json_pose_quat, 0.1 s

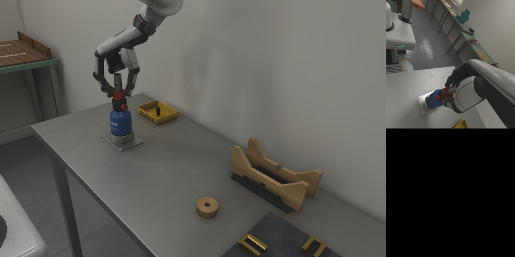R 533 201 176, 0 -1 -100, -66 75 0, 28, tips 21 39 177, 34 88 178, 9 89 178, -15 61 79, -31 60 72. Base. Camera 103 -529 525, 63 60 -50, 71 -70 5
{"arm": {"position": [0.533, 0.201, 0.176], "rotation": [0.002, 0.353, -0.936, 0.003], "gripper": 0.028, "thumb": [0.021, 0.039, 0.177], "index": [0.034, 0.088, 0.178], "middle": [0.009, 0.089, 0.178], "ring": [-0.015, 0.061, 0.079], "little": [-0.031, 0.060, 0.072]}, "base": [0.000, 0.000, 0.000]}

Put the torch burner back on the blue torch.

{"arm": {"position": [0.534, 0.201, 0.174], "gripper": 0.013, "thumb": [0.023, 0.059, 0.172], "index": [0.033, 0.079, 0.175], "middle": [0.008, 0.081, 0.175], "little": [-0.030, 0.059, 0.072]}}
